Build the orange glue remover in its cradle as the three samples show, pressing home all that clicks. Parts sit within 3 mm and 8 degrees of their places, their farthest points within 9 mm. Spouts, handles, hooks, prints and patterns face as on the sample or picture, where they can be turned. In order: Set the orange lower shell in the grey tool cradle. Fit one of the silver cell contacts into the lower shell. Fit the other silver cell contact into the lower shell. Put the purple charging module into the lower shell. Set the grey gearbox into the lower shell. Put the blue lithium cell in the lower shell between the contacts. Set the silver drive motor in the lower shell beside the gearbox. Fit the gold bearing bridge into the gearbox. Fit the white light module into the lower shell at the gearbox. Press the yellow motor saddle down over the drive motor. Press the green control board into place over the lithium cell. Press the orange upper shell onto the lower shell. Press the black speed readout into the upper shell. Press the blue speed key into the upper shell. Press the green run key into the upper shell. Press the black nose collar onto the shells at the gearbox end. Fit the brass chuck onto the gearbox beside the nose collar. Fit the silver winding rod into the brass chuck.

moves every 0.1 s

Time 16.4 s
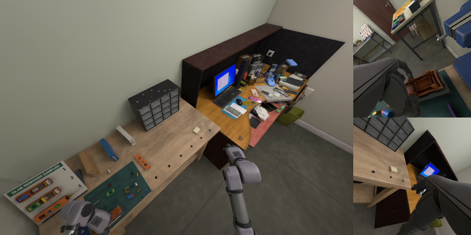C552 R577675310521597510494491599096t515488623i526605624m505606625r484606622l460602603e567658206 L402717238493599513419487557021t515479608i523430610m505455563r488458556l472460551e400641175

hold
L501506498
L502507498
hold
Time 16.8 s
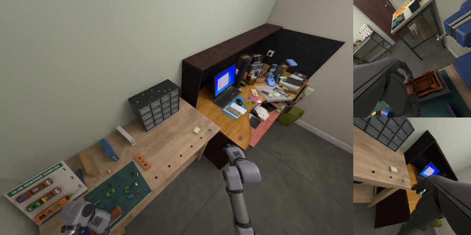C552 R577675310521597510493491599096t515488623i526605624m505606625r484606622l460602603e567658206 L402718238493599513419487557021t515479608i523431610m505455563r488458556l472460551e401642175

hold
L501502499t501491497i499508497
L500499500t500500499i500501500
Lt500501500i500499500
hold
L500499501t500502500i500498500
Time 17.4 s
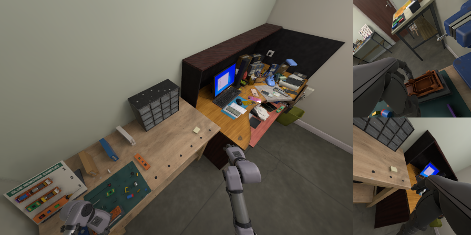C552 R577675310521597510493491599096t515488623i526605624m505606625r484606622l460602603e567658206 L402718238494599512419488557023t514480608i523430610m505455563r488458556l472460551e400641175

L500497501
L500488501t500504500i500496500
L498478505500497500500t500502500i500496500m500500502r500501502l500501501
L493476521499488499500t501501500m500501506r500501505l500501504
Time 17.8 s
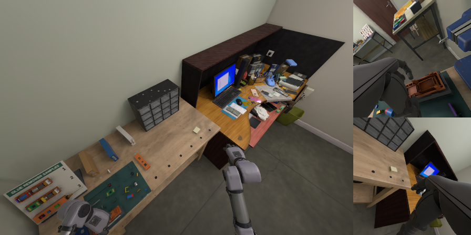C552 R577675310521597510493491599096t515488623i526605624m505606625r484606622l460602603e567658206 L402712240493599512418487556028t514483608i523426610m505455563r488458556l472460551e396638175

L488480540498477498500i500498500m500502507r500501505l501503505
L485485552497469497500m500501507r500501506l501502506
L484490554497466497500m500500505r500501505
L485492548498471497500m500499504l500500503
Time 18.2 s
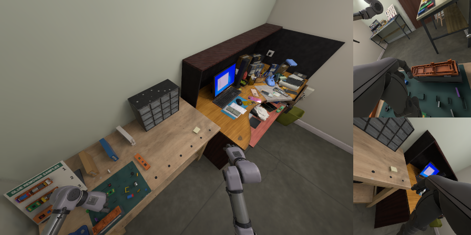C552 R577675310521597510493491599096t515488623i526605624m505606625r484606622l460602603e567658206 L396706260493600505402492517028t515483608i524424610m505457572r489460564l473463558e390637188

L489494537499481498500r500500502
L494497521500490499500m500500501
hold
L500501499
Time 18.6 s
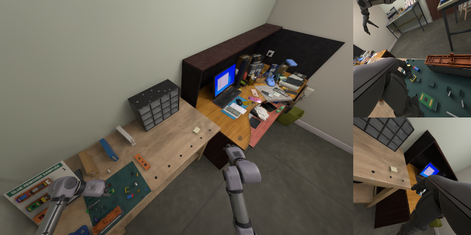C552 R577675310521597510493491599096t515488623i526605624m505606625r484606622l460602603e567658206 L393704270495600503400495499028t515483608i524424610m505456574r489460566l473463559e391638196

hold
hold
hold
B501499503
B504494512
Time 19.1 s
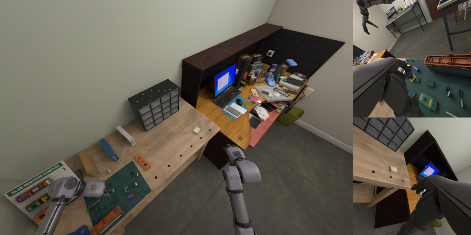C552 R577675311521597510493491599096t515488623i526605624m505606625r484606622l460602603e567658206 L393704269494600503400494499028t515483608i524424610m505456574r489460566l473463559e391638195

B508488525
B513481538
B517476549
B520472558
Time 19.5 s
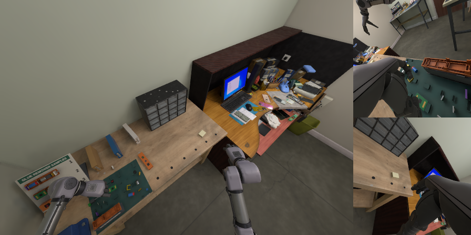C552 R578674312521597511490491599096t515488623i526605624m505606625r484606622l460602603e571656208 L395702266494600503400494496028t515483608i524424610m505456574r489460566l473463559e395637191

B524468566
B526466570
L500500501 B527464575
B527464576
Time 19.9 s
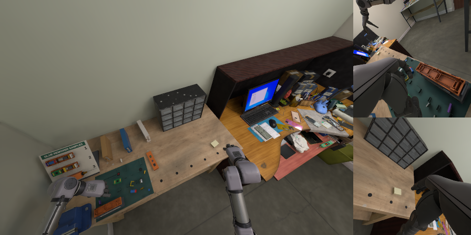C552 R579673315521597511489491599096t515488623i526605624m505606625r484606622l460602603e574656211 L397702266494600503400494494028t515483608i524424610m505456574r489460566l473463559e399636192

B526466573
B524468568
B522471561
B519474554
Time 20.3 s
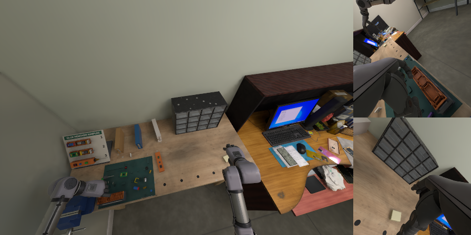C552 R577677312521597511490491599096t515488623i526605624m505606625r484606622l460602603e570660207 L395706265494600503400494496028t515483608i524424610m505456574r489460566l473463559e395640191

B516479545
B511485532
B506490520
hold
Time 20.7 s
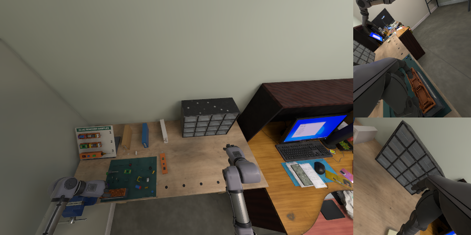C552 R577673311521597510492491599096t515488623i526605624m505606625r484606622l460602603e568656207 L394702268494600503400494498028t515483608i524424610m505456574r489460566l473463559e393636193

hold
hold
hold
hold
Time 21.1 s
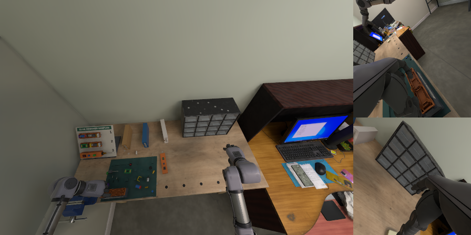C552 R577673310521597510493491599096t515488623i526605624m505606625r484606622l460602603e568656206 L394702268494600503400494498028t515483608i524424610m505456574r489460566l473463559e392636194

hold
L500501502500499500500t500498500
L498507511500496499500t500495500i499504499
L495514522499491499500t500491500i499508499
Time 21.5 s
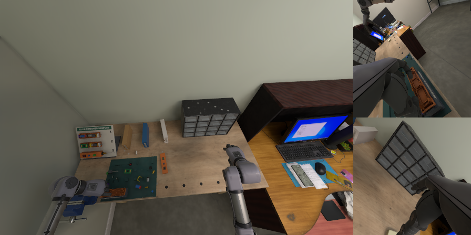C552 R577673310521597510493491599096t515488623i526605624m505606625r484606622l460602603e568656206 L393703270495600503400495496026t515481608i523425610m505456574r489460566l473463559e394637196

L492521534499483498500t500489500i499510500
L491525541499477498500t500491500i499511500
L491527542500476498500t500494500i499505500
L491527539500478498500t500496500i499505500
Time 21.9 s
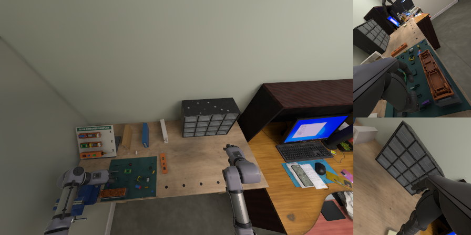C552 R577673310521597511493491599096t515488623i526605624m505606625r484606622l460602603e568656206 L390713286498600500406499466008t515470608i522437609m505456574r489460566l473463559e401640213

L493525529500484499500t500502500i500501500
L496520518501491500500t501503499i500506498m500500499r500500499
L498512507501496500500t500503500i500501500m500500501r500500501
Lt500498500m500500501
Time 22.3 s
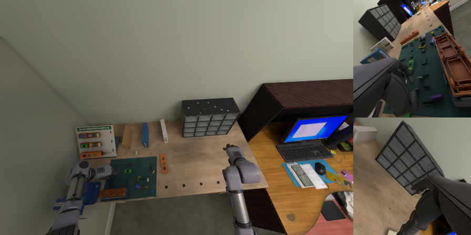C552 R577673310521597511493491599096t515488623i526605624m505606625r484606622l460602603e568656206 L388722295501600500413500451008t516471608i522441608m505456574r489460565l473463559e405638227

Lt500496499i500502499m500500501r500500501
Lt501490497i499508496m500500497r500500497l500499498
L500501501t500498501i500499501m500500499r500500499l500500501
L501506502500502501500m500500501l500500501
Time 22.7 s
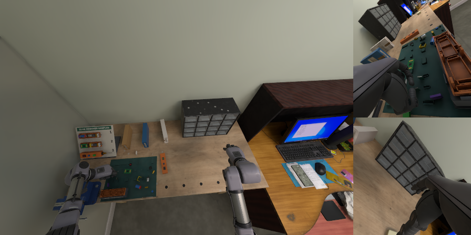C552 R577673310521597510493491599096t515488623i526605624m505606625r484606622l460602603e568656206 L388722295500600500413500451000t516464607i522445607m505456573r489460564l473462558e405638227

L503511503500503501500t499503502m500500502r500500502
L503512502500503500500m500500501r500500501
L501511501
hold
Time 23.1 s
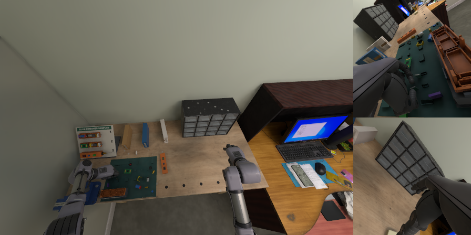C552 R577673310521597511493491599096t515488623i526605624m505606625r484606622l460602603e568656206 L388727296500600500411500455004t515467609i522440610m505457574r489460566l473462560e407635235

L500502500
hold
hold
Lt500497500i500502500
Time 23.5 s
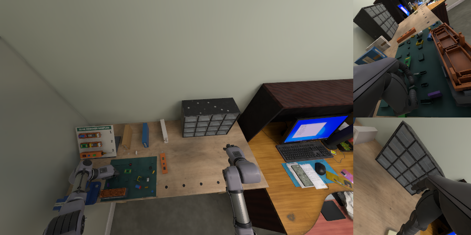C552 R577673310521597511493491599096t515488623i526605624m505606625r484606622l460602603e568656206 L388728296500600500411500455004t515467609i522440610m505457574r489460566l473462560e407635236

Lt500494500i499505500
Li499505500
Lt500496500i499506500
Lt500497500i499506500
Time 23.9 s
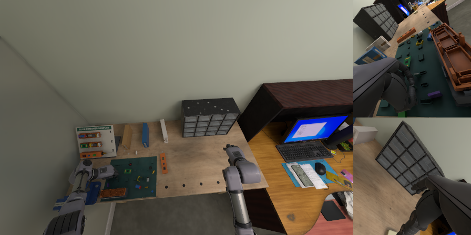C552 R577673310521597511493491599096t515488623i526605624m505606625r484606622l460602603e568656206 L388728296500600500411500455000t515462609i521446610m505457574r489460566l473462560e407635236

Lt500497499
Lt501497497i500504497
Lt502489493i499510492m500500497r500500498l500500498
Lt504482488i499516486r500500497
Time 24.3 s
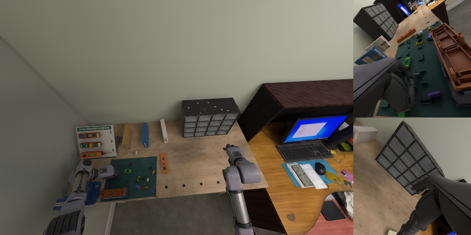C552 R577673310521597510493491599096t515488623i526605624m505606625r484606622l460602603e568656206 L388728296500600500411500455000t515461608i521448609m505456573r489460565l473462558e407635236

Lt504481488i499517486m500500497r500500497l500500497
Lt504480488i498519486m500500497r500500497
Lm500500497r500500497l500500498
Lm500500497r500500497l500500498
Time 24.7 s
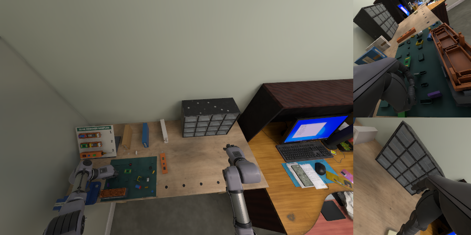C552 R577673310521597510493491599096t515488623i526605624m505606625r484606622l460602603e568656206 L388728296500600500411500455000t515461608i521449610m505456569r489460561l473462556e407635236

Lm500500497r500500497l500500498
hold
L500499500i499518485m500500497r500499497l500499498
L500497500
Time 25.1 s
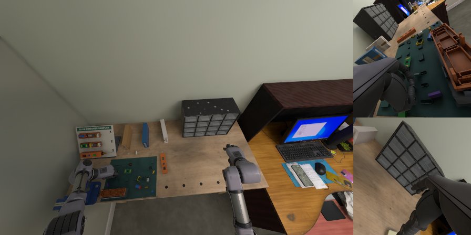C552 R577673310521597511493491599096t515488623i526605624m505606625r484606622l460602603e568656206 L388727296500600500411500455000t515461608i521448610m505456566r488459557l473462553e407635235

L500493500m500500497l500499498
L500486499m500499498r500499499l500499498
L499479497
L498474487500503499500
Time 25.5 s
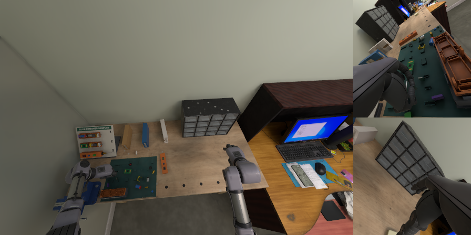C552 R577673310521597510493491599096t515488623i526605624m505606625r484606622l460602603e568656206 L388720295500600500411500455000t515461608i521448610m505456563r488458556l472461551e405638227

L498470475500506498500
L498469463500509497500
L498473457500510497500
L497480456501510497500
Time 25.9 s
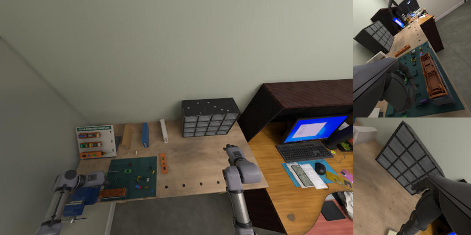C552 R577673310521597510493491599096t515488623i526605624m505606625r484606622l460602603e568656206 L388707278502600500405502467000t515461608i521448610m505455563r488458556l472461551e396638206

L497490459500508497500
L498506476500504497500
L499517491500502498500
L501514500
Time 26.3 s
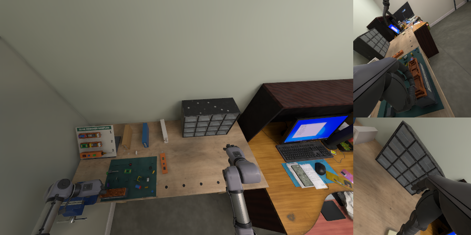C552 R577673310521597510493491599096t515488623i526605624m505606625r484606622l460602603e568656206 L387710270505600501404505473000t515461608i521448610m505455563r488458556l472461551e391635197

hold
L499500500
hold
L500500500499500500500
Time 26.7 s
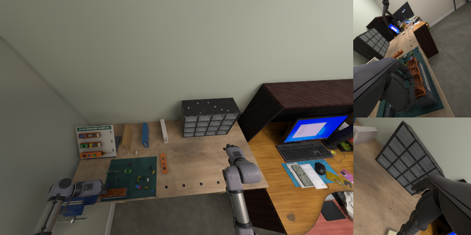C552 R577673310521597510493491599096t515488623i526605624m505606625r484606622l460602603e568656206 L387711270505600500404505473000t515461608i521448610m505455563r488458556l472461551e392636198

L499502500494500500500
L499505501490500500500
L500504502493500499500
L500503501497500500500
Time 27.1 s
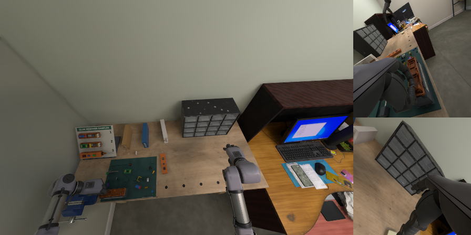C552 R577673310521597511493491599096t515488623i526605624m505606625r484606622l460602603e568656206 L387712270506599490404504473000t515461608i521448610m505455563r488458556l472461551e395637205

hold
hold
hold
L500501501
L500501502
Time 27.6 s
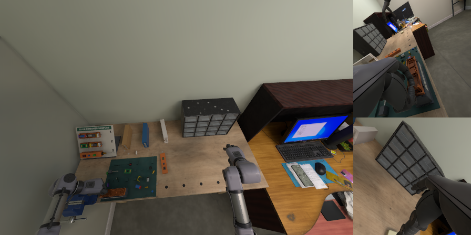C552 R577673310521597510493491599096t515488623i526605624m505606625r484606622l460602603e568656206 L387713270506599490404503473000t515461608i521448610m505455563r488458556l472461551e395638206

L500501502
L500500502
L500500502
L500501501
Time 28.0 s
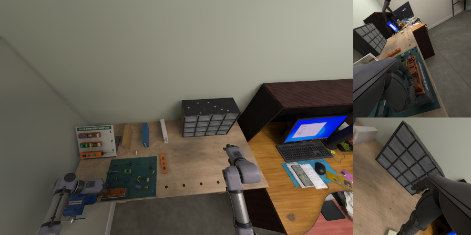C552 R577673310521597510493491599096t515488623i526605624m505606625r484606622l460602603e568656206 L387713270506599489404503473000t515460608i521448610m505455563r488458556l472461551e396638206

hold
hold
hold
L500500501501500500500
L500502500506500500500t505480488i499519484r500499500l500499500
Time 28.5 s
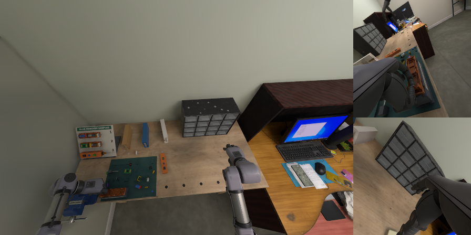C552 R577673310521597510493491599096t515488623i526605624m505606625r484606622l460602603e568656206 L387713270506599490404503473000t515460608i521448610m505455563r488458556l472461551e396638206

L500503498511500500500
L500502498508500500500
hold
hold
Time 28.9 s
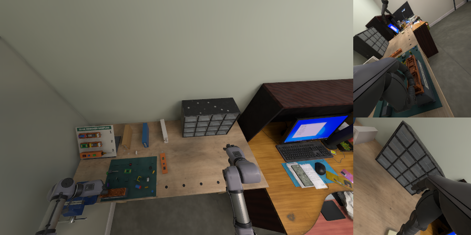C552 R577673310521597510493491599096t515488623i526605624m505606625r484606622l460602603e568656206 L387714270505600500404505473000t515460608i521448610m505455563r488457556l472460551e394637201

hold
L500503499
L501504498
L501504498
